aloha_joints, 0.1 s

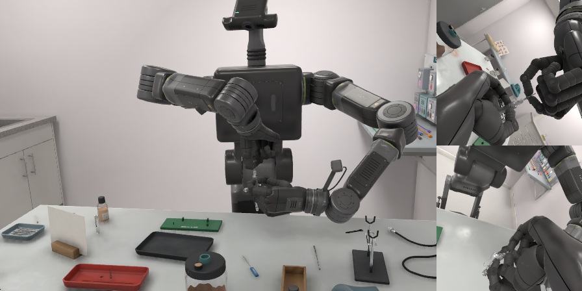R joints 102 13 -104 61 145 -96 -102, 444 -29 208, -8 2 -100, -86 51 8, 0, tips 17 37 106, 19 53 107, 6 44 72, -10 40 64, -21 39 57. L joints 78 27 -114 75 -147 -57 -38, 437 -40 176, -65 -73 21, -75 67 2, 0, tips 18 -36 106, 19 -55 108, 7 -45 62, -11 -43 55, -23 -42 51. Torso joints 370. Base. Camera 1377 -72 502, -97 -5 -24, -4 100 -4
[1.364, 0.479, -1.988, 1.311, -2.560, -1.003, -0.659, 0.00, 0.018, -0.036, 0.106, 0.019, -0.055, 0.108, 0.007, -0.045, 0.062, -0.011, -0.043, 0.055, -0.023, -0.042, 0.051, 1.775, 0.228, -1.809, 1.066, 2.532, -1.682, -1.775, 0.00, 0.017, 0.037, 0.106, 0.019, 0.053, 0.107, 0.006, 0.044, 0.072, -0.010, 0.040, 0.064, -0.021, 0.039, 0.057, 0.370, 0.000, 0.000, 0.000]

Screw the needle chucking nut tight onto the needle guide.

[1.367, 0.481, -1.987, 1.316, -2.560, -1.000, -0.658, 0.00, 0.020, -0.056, 0.094, 0.024, -0.035, 0.091, 0.007, -0.045, 0.062, -0.011, -0.043, 0.055, -0.022, -0.042, 0.050, 1.748, 0.366, -1.721, 1.236, 2.468, -1.470, -1.470, 0.00, 0.018, 0.042, 0.104, 0.020, 0.048, 0.105, 0.006, 0.044, 0.069, -0.010, 0.040, 0.061, -0.021, 0.039, 0.056, 0.369, 0.000, 0.000, 0.000]
